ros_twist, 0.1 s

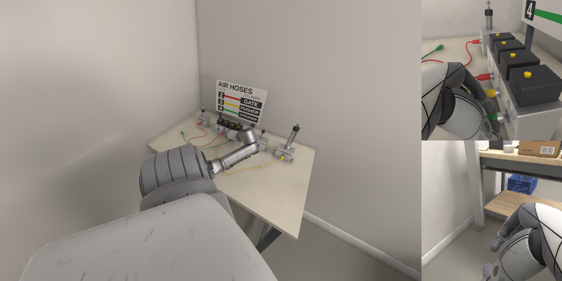R 505 -272 910, 37 44 -82, 77 -64 0, 10, tips 17 32 122, 18 70 124, 7 47 80, -11 44 72. L 496 740 837, 39 38 -84, 65 -76 -4, 2, tips 17 -37 122, 19 -61 124, 7 -49 68, -11 -47 60. Base. Head 70 41. Camera 82 80 1484, 25 71 -66, 94 -34 0

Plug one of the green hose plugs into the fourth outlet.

right_twist: {linear: {x: 0.000, y: 0.000, z: 0.000}, angular: {x: 0.00, y: 0.00, z: 0.00}}
right_gripper: {position: 0.010}
right_thumb: {thumb_x: 0.000, thumb_y: 0.000, thumb_z: 0.000}
right_index: {index_x: 0.000, index_y: 0.000, index_z: 0.000}
right_middle: {middle_x: 0.000, middle_y: 0.000, middle_z: 0.000}
right_ring: {ring_x: 0.000, ring_y: 0.000, ring_z: 0.000}
left_twist: {linear: {x: 0.015, y: 0.011, z: 0.000}, angular: {x: 0.00, y: 0.00, z: 0.00}}
left_gripper: {position: 0.000}
left_thumb: {thumb_x: 0.000, thumb_y: -0.024, thumb_z: -0.014}
left_index: {index_x: 0.001, index_y: 0.023, index_z: -0.011}
left_middle: {middle_x: 0.000, middle_y: 0.000, middle_z: 0.000}
left_ring: {ring_x: 0.000, ring_y: 0.000, ring_z: 0.000}
cmd_vel: {linear: {x: 0.000, y: 0.000}, angular: {z: 0.00}}
head: {pan: 0.00, tilt: 0.00}
